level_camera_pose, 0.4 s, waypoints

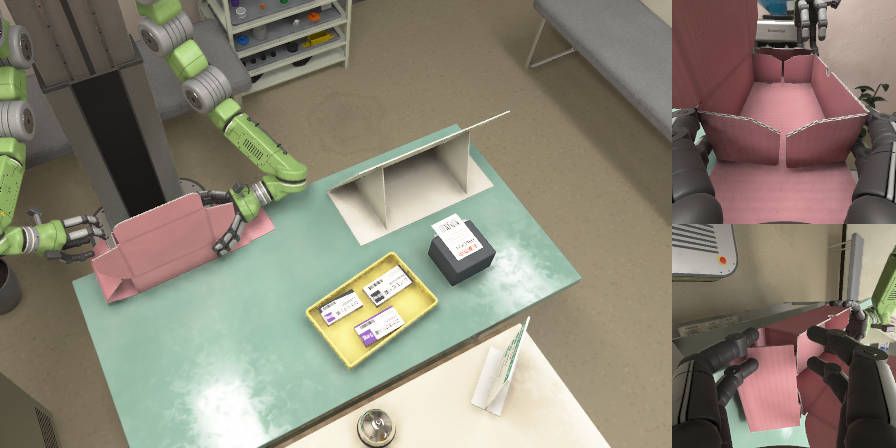R -548 1331 783, 61 67 43, 62 -74 26, 47, tips 18 -32 146, 18 31 146, -18 33 146, -18 -37 146. L -295 1370 848, -86 21 -47, -48 0 88, 126, tips 19 78 142, 18 -83 141, -18 -81 141, -18 79 142. Base. Camera 2266, 2 85 53, 100 -3 0
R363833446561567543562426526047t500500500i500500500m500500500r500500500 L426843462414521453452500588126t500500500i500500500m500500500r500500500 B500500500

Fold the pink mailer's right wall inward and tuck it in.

R361835445563565543561425525031t500509500i500493500m500492500r500511500 Lt500478506i500535510m500545509r500454507
